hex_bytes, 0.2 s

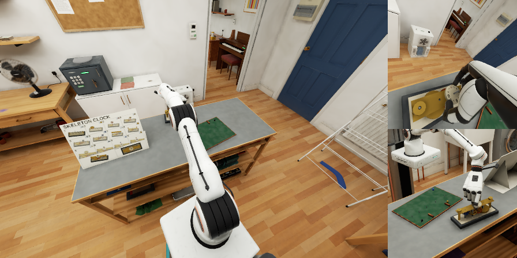R -140 695 915, -1 100 2, 54 -1 84, 32, tips 23 31 159, 23 104 161, 9 64 89, -14 61 79, -31 60 72. Camera 783, 0 72 70, 100 0 0

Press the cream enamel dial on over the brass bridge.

7FB8007F7800800800C367F58038008007FB7F3800800800800800800800800800
